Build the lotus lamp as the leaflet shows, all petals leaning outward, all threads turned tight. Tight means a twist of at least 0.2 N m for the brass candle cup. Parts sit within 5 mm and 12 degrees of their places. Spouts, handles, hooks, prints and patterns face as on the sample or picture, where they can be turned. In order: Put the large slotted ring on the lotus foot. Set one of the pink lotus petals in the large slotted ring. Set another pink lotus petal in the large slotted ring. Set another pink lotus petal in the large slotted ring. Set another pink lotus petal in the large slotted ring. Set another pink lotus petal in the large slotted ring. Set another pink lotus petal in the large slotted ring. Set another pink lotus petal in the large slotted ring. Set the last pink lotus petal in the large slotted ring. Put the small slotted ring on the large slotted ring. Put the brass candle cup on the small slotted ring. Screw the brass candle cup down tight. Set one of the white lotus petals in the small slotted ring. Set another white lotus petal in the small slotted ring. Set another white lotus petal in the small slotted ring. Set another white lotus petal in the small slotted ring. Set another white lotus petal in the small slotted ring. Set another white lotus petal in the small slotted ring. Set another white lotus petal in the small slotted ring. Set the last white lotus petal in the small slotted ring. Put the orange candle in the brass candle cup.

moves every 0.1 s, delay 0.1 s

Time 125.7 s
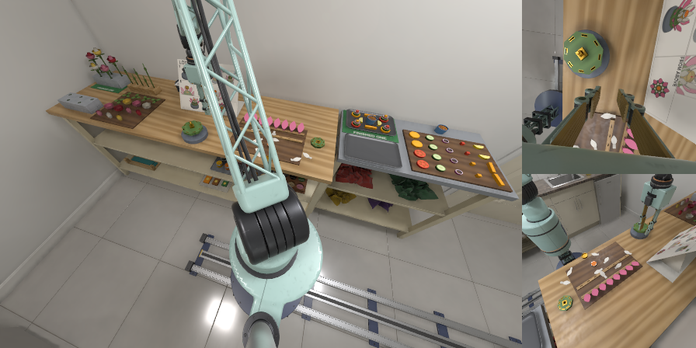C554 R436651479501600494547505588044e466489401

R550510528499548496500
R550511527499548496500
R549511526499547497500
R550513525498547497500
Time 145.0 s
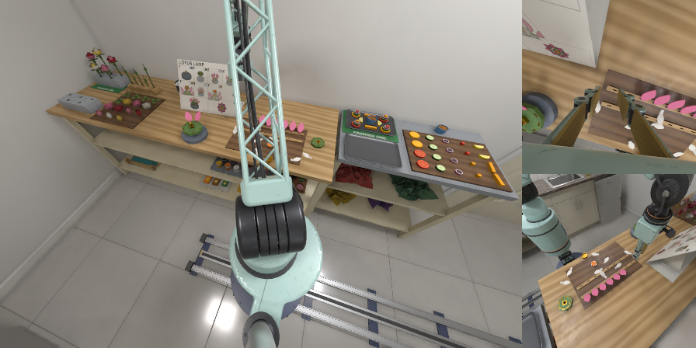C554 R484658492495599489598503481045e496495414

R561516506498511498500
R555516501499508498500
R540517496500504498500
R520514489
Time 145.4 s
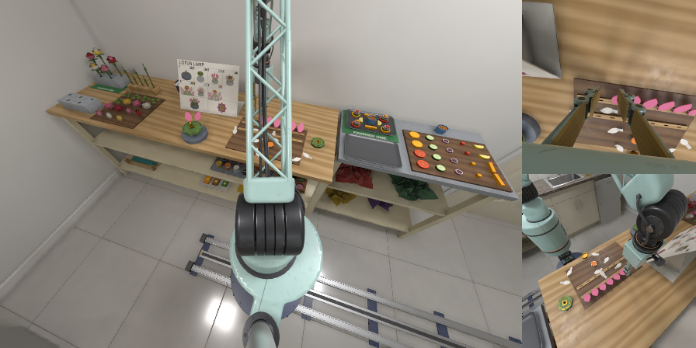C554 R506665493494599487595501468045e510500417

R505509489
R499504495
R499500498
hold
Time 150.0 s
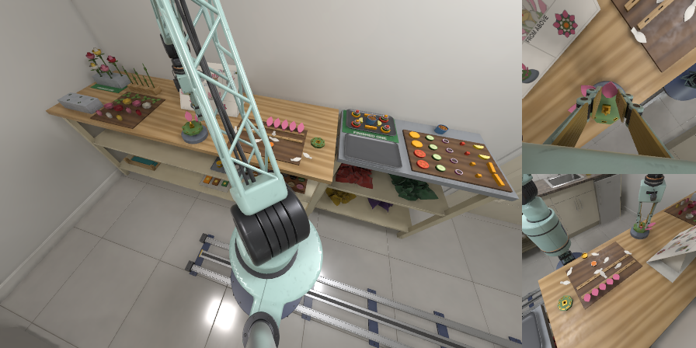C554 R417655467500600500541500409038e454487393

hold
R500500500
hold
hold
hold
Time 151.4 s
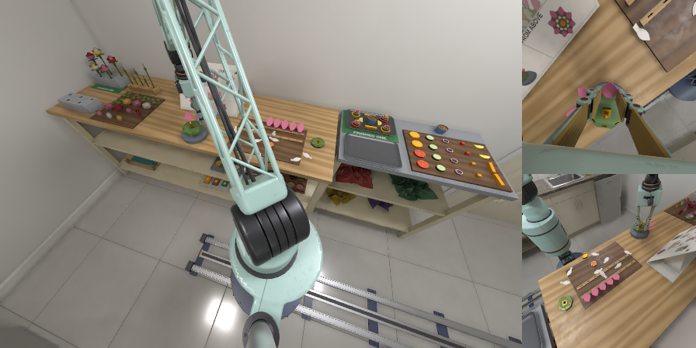C554 R417659467499600503539503408038e454488394

hold
hold
R500500500500500500510
R500500500500500500507
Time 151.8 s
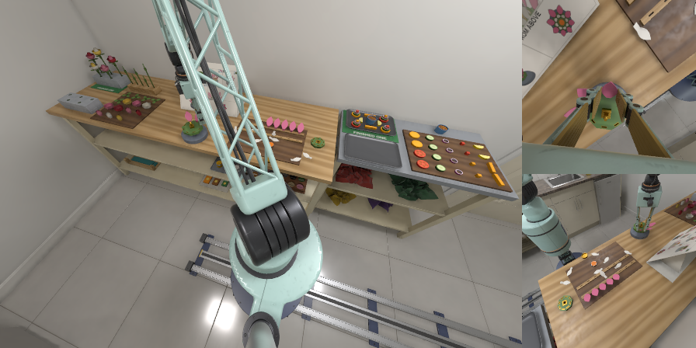C554 R417660467499600503539503408038e454488395

hold
hold
hold
hold
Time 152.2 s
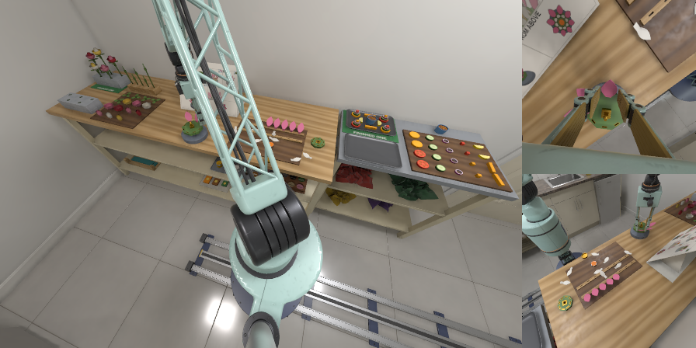C554 R417660467499600503539503408045e454488394

R500499500
R500492500
R501484500
R506475501
R514473503500499500500
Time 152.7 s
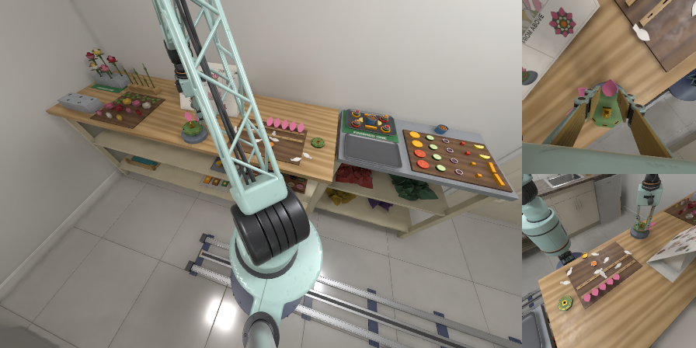C554 R418656467499600503539503408045e456484392

R532479509499496500500
R549489513498493500500
R560500517497488501500
R562504517498485501500
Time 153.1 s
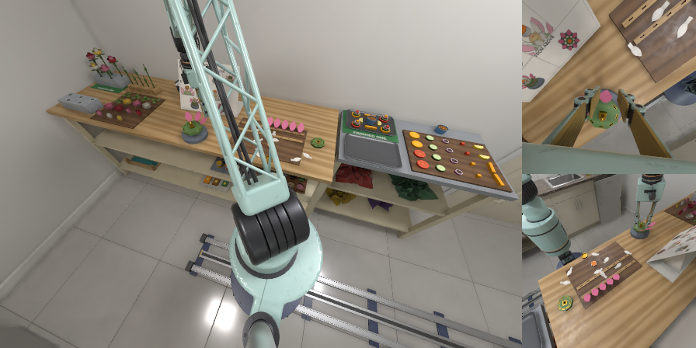C554 R433648471498600502546502411045e468481393

R562506517498483501500
R562508517498483500500
R561509517498483500500
R561510516498483500500
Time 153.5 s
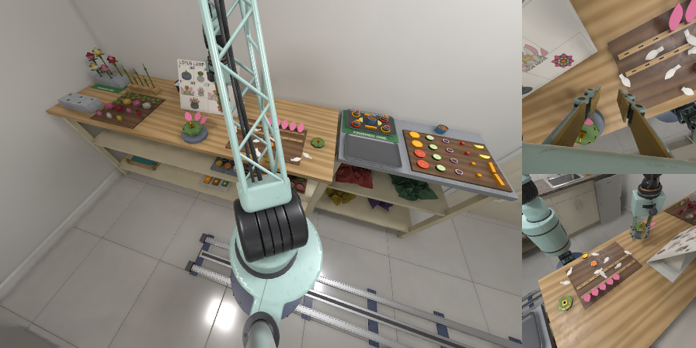C554 R459651478495600498567501425045e484483400

R562511516498483500500
R562511516498482499500
R561512516498482499500
R561513515498483500500
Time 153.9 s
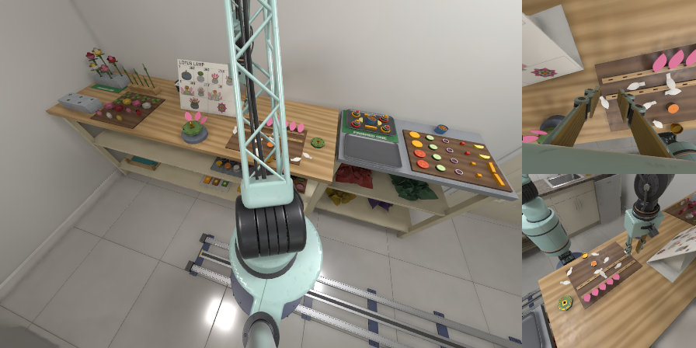C554 R488656485495600492585500448045e499489408

R562514514499484500500
R561515511499485499500
R553516505499489499500
R543518499500493499500
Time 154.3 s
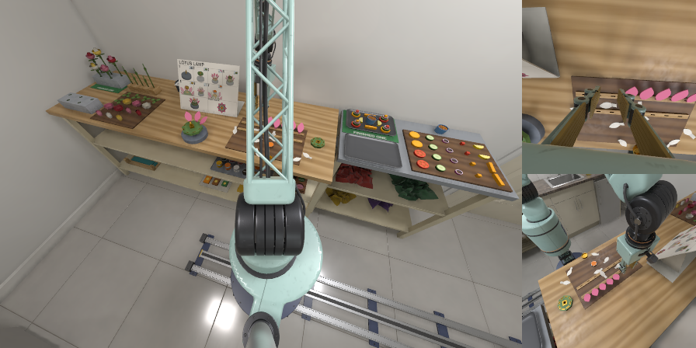C554 R510661489495599489594501465045e514496414

R526516493
R510512489
R500506492
hold
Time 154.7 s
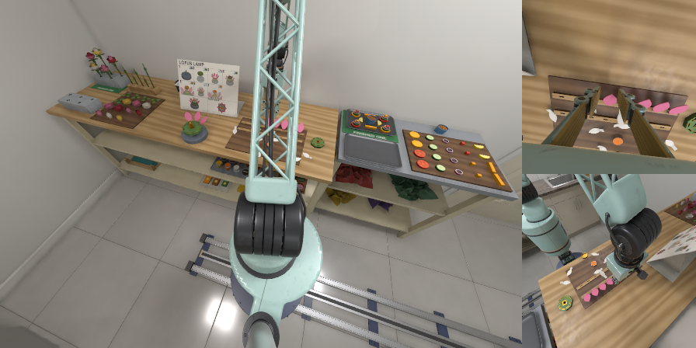C554 R520667486495599489595502469045e518497415

hold
hold
hold
hold
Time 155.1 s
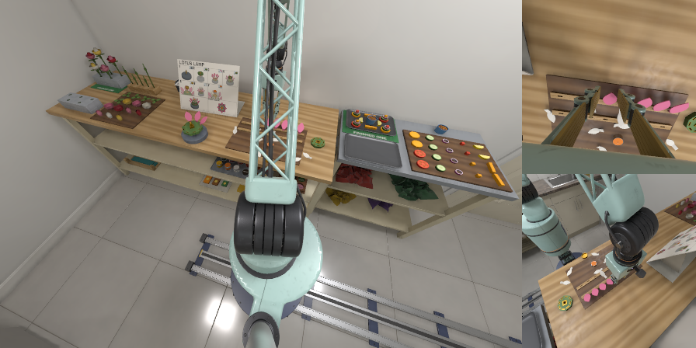C554 R520667486496599489595500469045e517497415

hold
R498503494
R496507488
R495509485
R496509485
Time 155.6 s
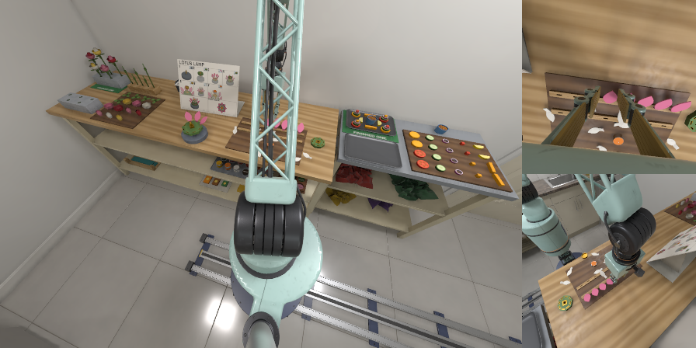C554 R519669483496599489595500469045e516496414

R496508486500500500500
R498505491
R499502495
R500501499500500500460
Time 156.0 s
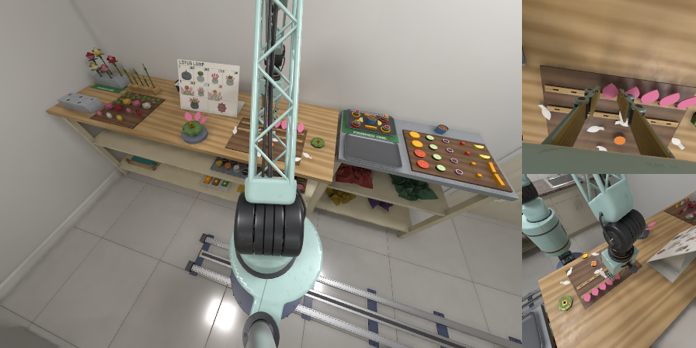C554 R517672478496599490595500469045e516495414

R501500500500500500460
R501499500500500500460
R501500500499500500490
R501500500499500500490
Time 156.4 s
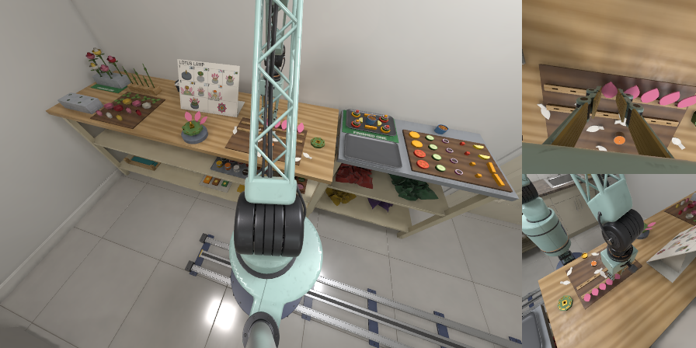C554 R518672478496599490595500469038e516495414

R500500500500500500490
hold
R500500500
R500499500
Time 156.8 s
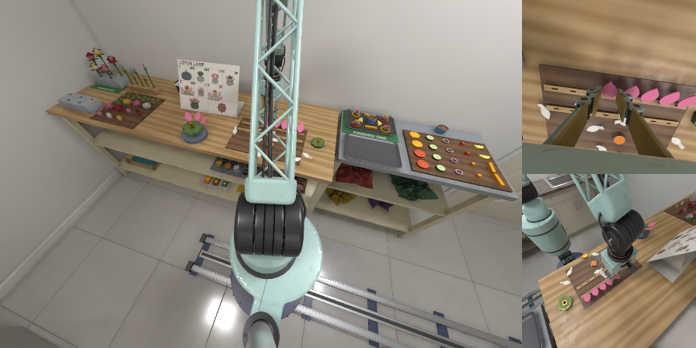C554 R518672478496599489595500469038e516495414

R501493500
R499485500
R491477499500499500500
R480474497500497500500
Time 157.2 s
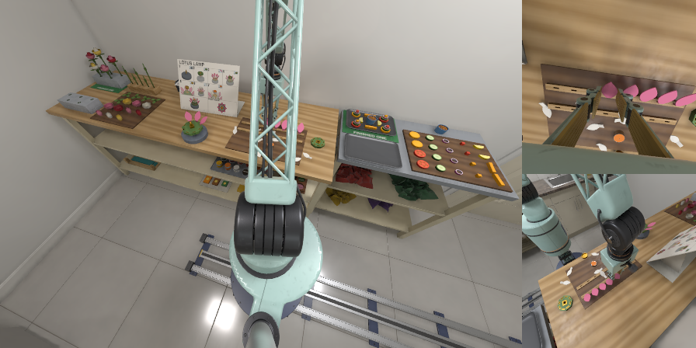C554 R517668478496599490595500469038e515492411

R463476494500491500500
R449479490500483500500
R440484489500474501500
R437486488500467502500
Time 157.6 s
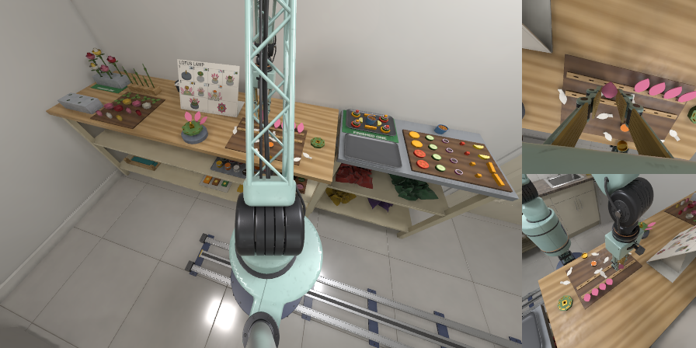C554 R501658475499600490599500487038e502485404

R436488488501462503500
R436490488501461503500
R436491487501461503500
R437492487500461504500
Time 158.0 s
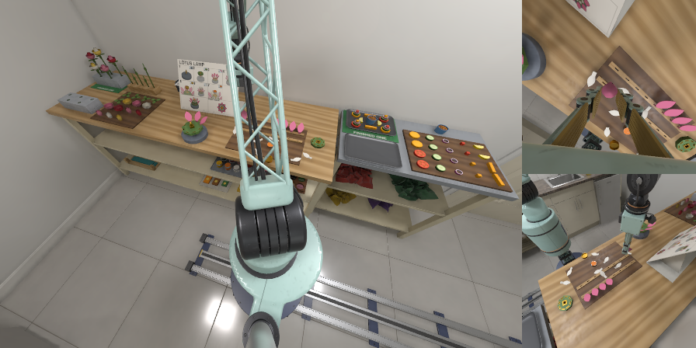C554 R474653471502600492591501541038e484481398

R436492487500461504500
R436492488501461504500
R436493488501461503500
R437493487501461503500
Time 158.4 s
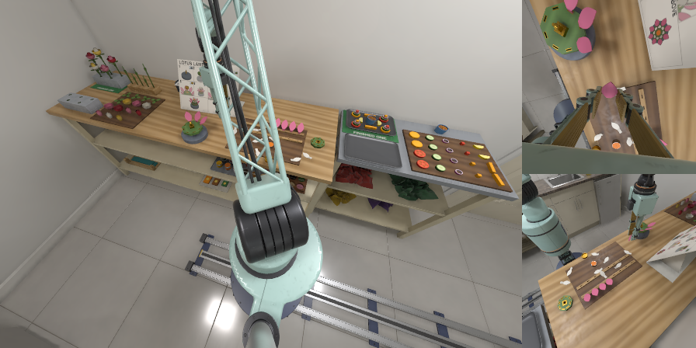C554 R447650465504600495554503584038e469480392

R436494487501461504500
R435495487501461504500
R435496488501462504500
R436498488501464504500
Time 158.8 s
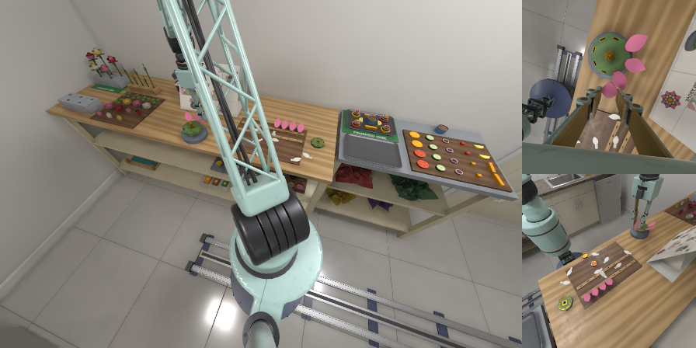C554 R420647460503600498498502600038e454480386

R437501488501471504500
R441505489501479503500
R454513492500488502500
R469519494500495502500
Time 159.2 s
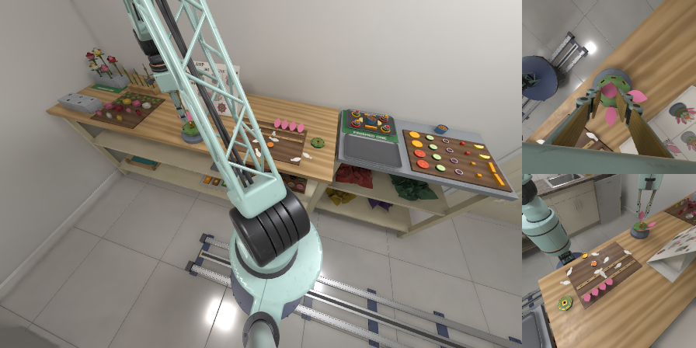C554 R392649455503600500459501591038e441485384

R485520498500499503500
R495516499
R501509501
hold
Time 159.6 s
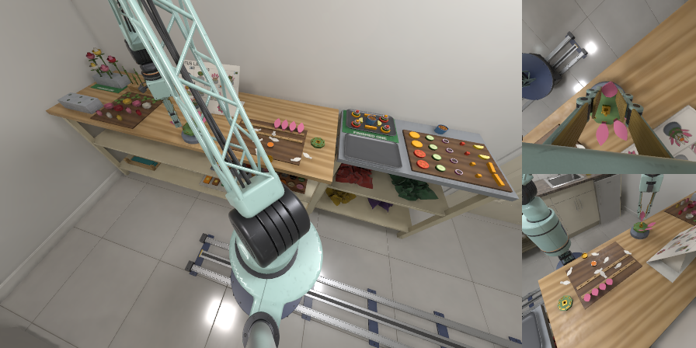C554 R388655454501600500458500591038e437489385

hold
hold
hold
hold
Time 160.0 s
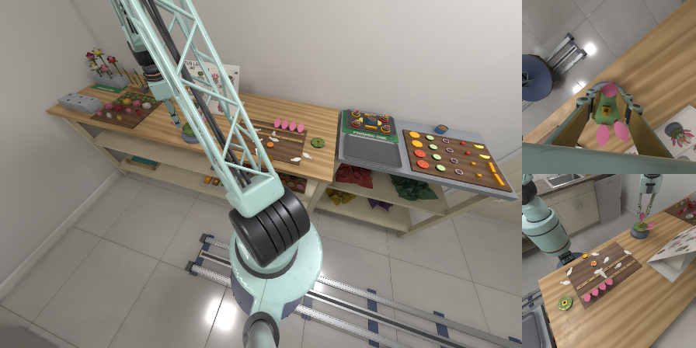C554 R388655454500600500458500591038e438488385

hold
R500501500
R500503501500500499500
R500505501
R500505501499500499500
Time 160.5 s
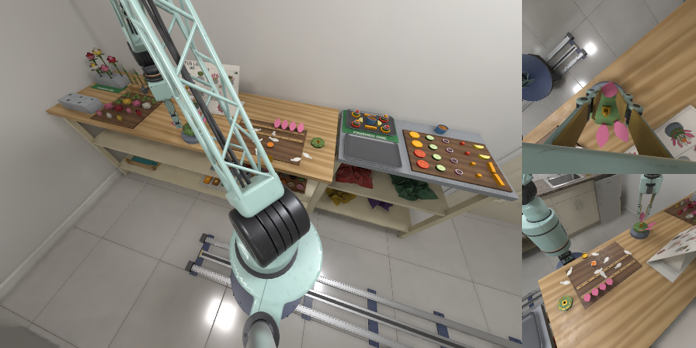C554 R388657455501600500458501591038e437489386

R501505500
R501505500
R501505500
R500505500
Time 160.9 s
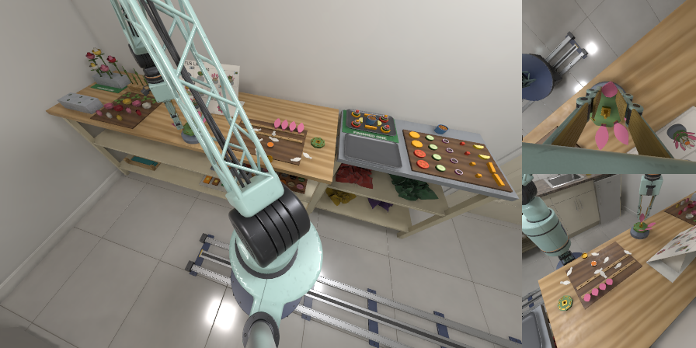C554 R389659455501600499458501591038e436491387

R500505500
R500504500
R500503500
hold
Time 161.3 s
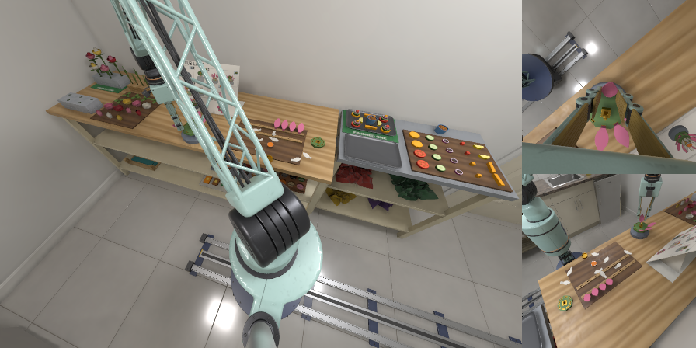C554 R389660455501600499459501591038e436492388

hold
R500500500
hold
hold
hold
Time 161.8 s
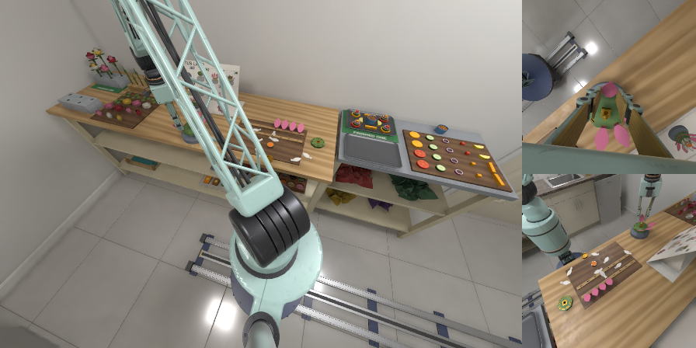C554 R389660455501600499458501591038e436492388

R500500500500500500510
R500500500500500500507
hold
hold
hold
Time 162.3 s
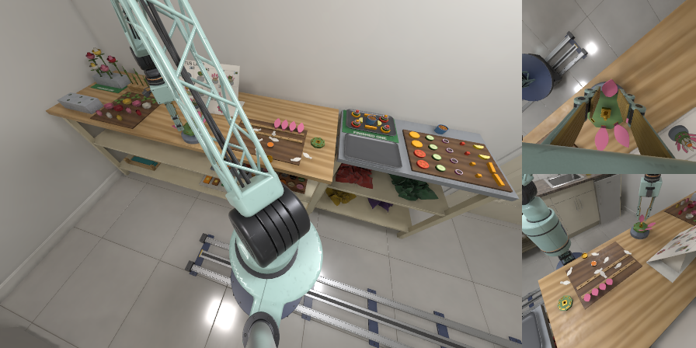C554 R389660455501600499459501591045e436492388

hold
R500497500
R500490500
R502482501
R508475502
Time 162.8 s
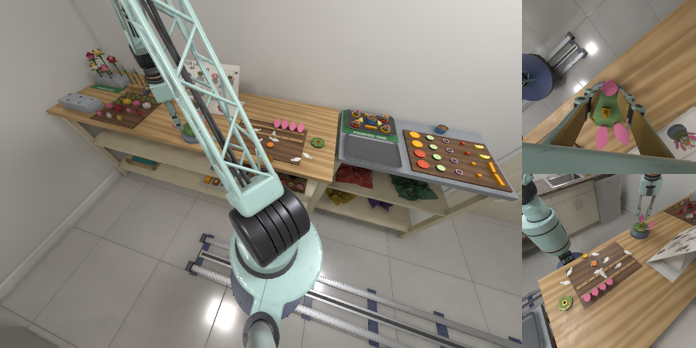C554 R389656455501600499458501591045e437489386

R520476505500502499500
R538482510500506499500
R552491514499513499500
R560497517499521499500
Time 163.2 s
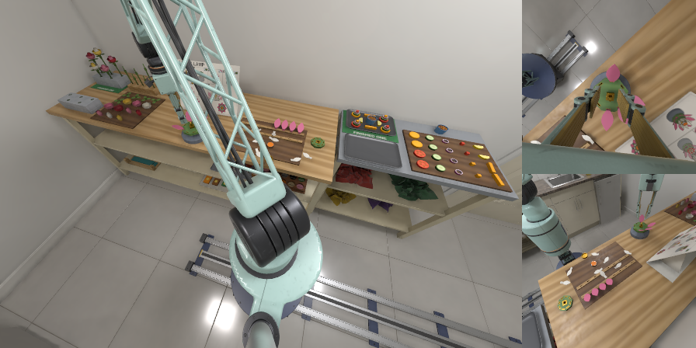C554 R403649458502600499467501595045e447483386

R561500516499527498500
R562504516498532498500
R563506517498535497500
R563506517498536497500
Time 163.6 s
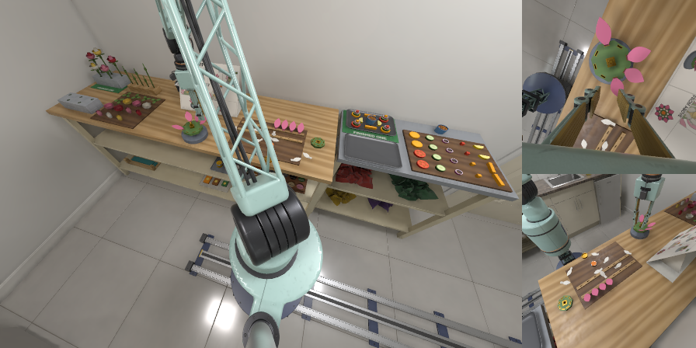C554 R429650465502600496512504599045e462482392

R561505516499535497500
R562507516499535496500
R562507516498535496500
R561508516498535496500
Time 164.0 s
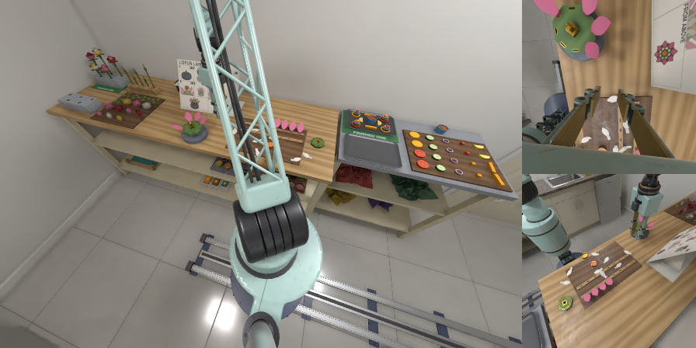C554 R455652471501600493559505580045e477483399

R562508516499535497500
R562508516500534497500
R563508516499534496500
R562508515499534496500
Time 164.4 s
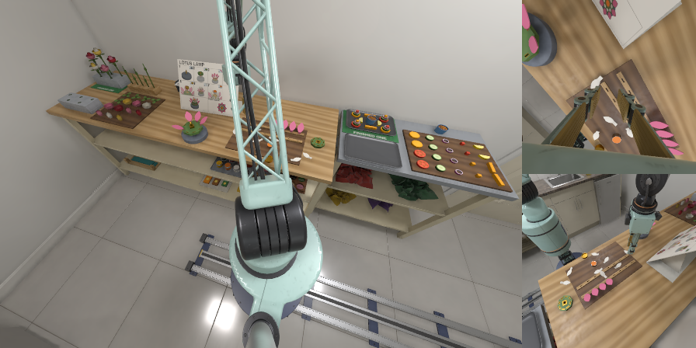C554 R482655478499599490591505541045e492486405

R562509514499535497500
R562509514499535497500
R561510513499532497500
R561512512499527497500
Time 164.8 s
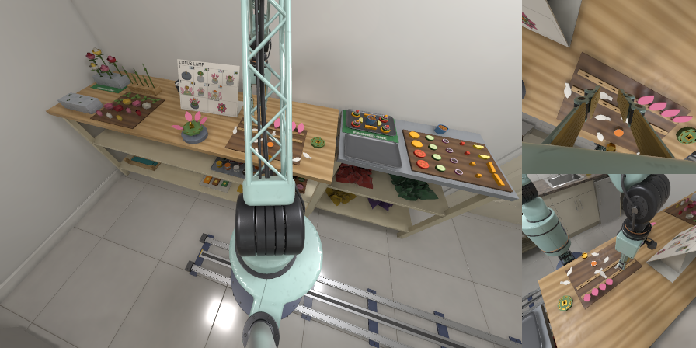C554 R508659483496599488600503492045e510491410

R559512509500521497500
R552514504500513497500
R539514498501506498500
R522512492501502498500
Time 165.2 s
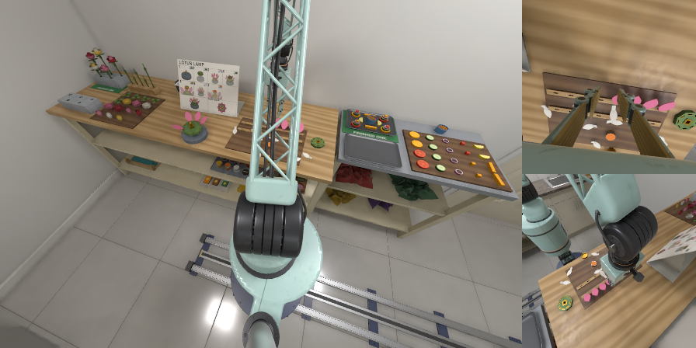C554 R529665485495599488595501469045e523496414

R508509490
R500505494
hold
hold
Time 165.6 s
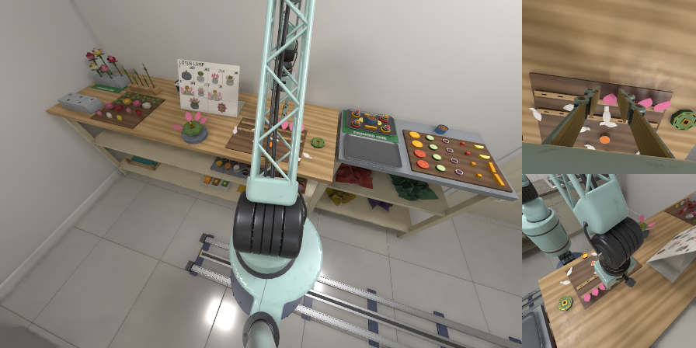C554 R532667482496599488595500469045e524496413

hold
hold
hold
hold
R499503494
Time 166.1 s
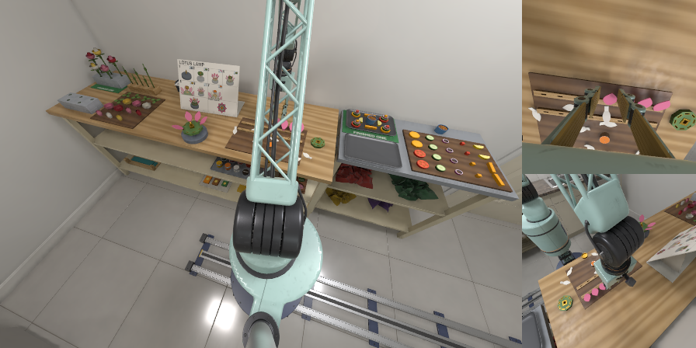C554 R531667482496599488595500469045e524496413

R497506488
R496509484501500500500
R496509484
R496508486
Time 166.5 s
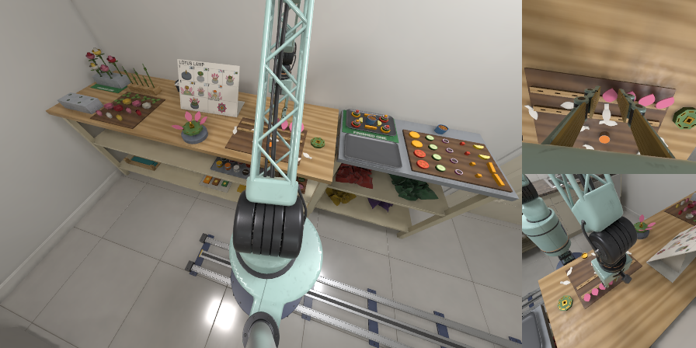C554 R530670477496599489595500469045e524494412

R497505491
R499502495
R500501499500500500460
R501501501500500500460
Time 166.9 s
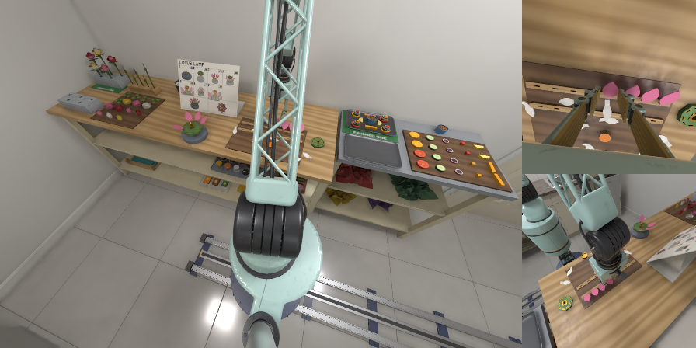C554 R529672474497599489595500469039e523494412

R501500500500500500460
R501500499500500500490
R501500500500500500490
R500500500499500500490
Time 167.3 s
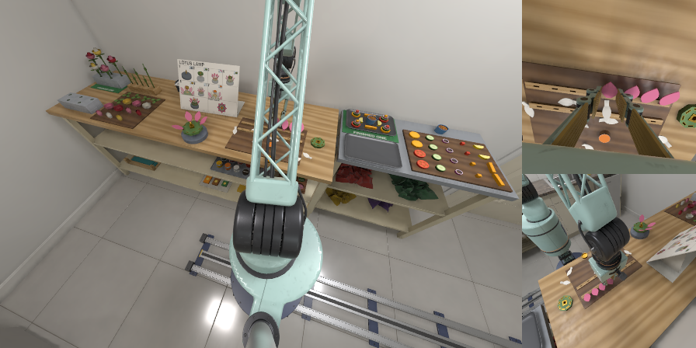C554 R530672474496599490595500469038e523494412

hold
hold
R500499499
R501493500
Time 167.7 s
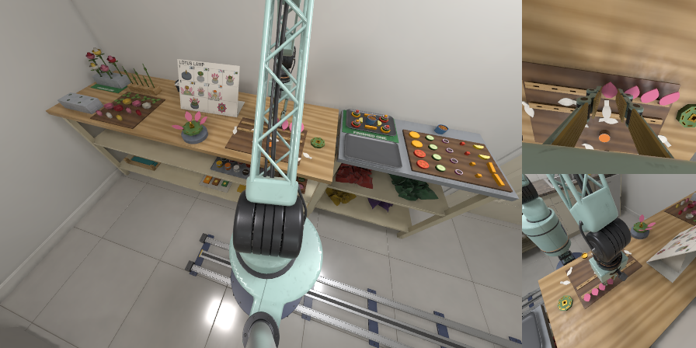C554 R530672474497599489595500469038e523494412

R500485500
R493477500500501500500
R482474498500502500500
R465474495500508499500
